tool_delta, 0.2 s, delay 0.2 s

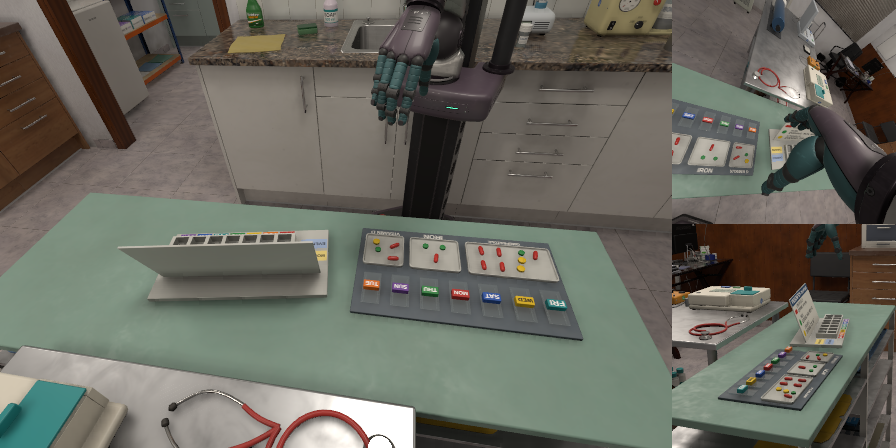R 117 263 564, 0 100 0, -50 0 -87, 96, tips 15 -12 123, 21 106 124, 4 106 125, -13 107 122, -28 104 102. Base. Camera 1414, -3 69 72, 100 4 0

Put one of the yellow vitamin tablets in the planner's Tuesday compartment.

R499500500 B566423500
